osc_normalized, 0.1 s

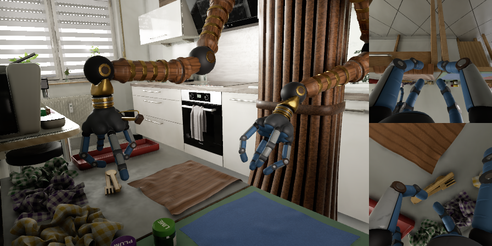R 766 -90 821, 0 0 -100, 99 -12 0, 26, tips 0 -23 163, 146 0 157, 0 23 163, -146 0 158. L 386 157 788, 70 0 -71, -50 71 -49, 56, tips 0 38 179, 38 0 179, 0 -38 179, -37 0 179. Base. Camera 1007 630 1100, -58 -79 -22, -80 60 -5

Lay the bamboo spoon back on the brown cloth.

[0.000, 0.000, 0.000, -0.001, 0.002, -0.013, 0.73, 0.000, 0.000, 0.000, 0.000, 0.000, 0.000, 0.000, 0.000, 0.000, 0.000, 0.000, 0.000, 0.000, 0.000, 0.000, 0.000, 0.000, 0.000, 0.43, 0.000, 0.000, 0.000, 0.000, 0.000, 0.000, 0.000, 0.000, 0.000, 0.000, 0.000, 0.000, 0.000, 0.000, 0.000]
